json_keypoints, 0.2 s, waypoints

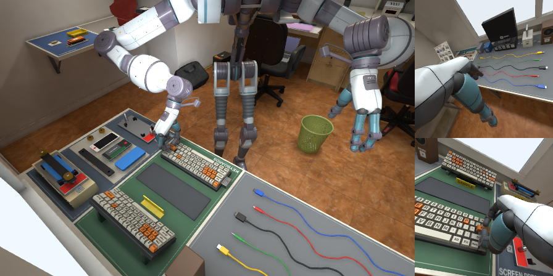R 520 -384 42, 11 8 -99, 65 -76 1, 0, tips 24 43 133, 27 72 136, 9 55 82. L 730 162 290, 0 0 -100, -100 0 0, 119, tips 21 14 152, 30 -130 154, 6 -130 154. Base. Camera 1177 -274 722, -71 5 -70, 8 100 -1
{"right": {"points": [506.9, -393.9, 161.3, 513.5, -376.5, 42.3, 526.8, -392.0, 42.5], "thumb": [24.3, 42.5, 133.5], "index": [27.3, 72.1, 136.1], "middle": [9.0, 54.7, 81.6]}, "left": {"points": [730.5, 162.5, 410.3, 661.0, 162.4, 290.3, 800.0, 162.4, 290.3], "thumb": [21.4, 13.5, 151.9], "index": [29.9, -129.6, 153.6], "middle": [5.8, -130.1, 154.5]}, "base": [0.0, 0.0, 0.000]}

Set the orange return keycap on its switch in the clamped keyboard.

{"right": {"points": [506.8, -393.1, 158.4, 512.2, -376.7, 39.2, 525.1, -391.9, 39.4], "thumb": [24.9, 46.5, 131.7], "index": [27.9, 68.4, 134.4], "middle": [9.0, 54.3, 82.4]}, "left": {"points": [730.6, 162.1, 410.2, 661.1, 162.1, 290.2, 800.1, 162.1, 290.2]}}
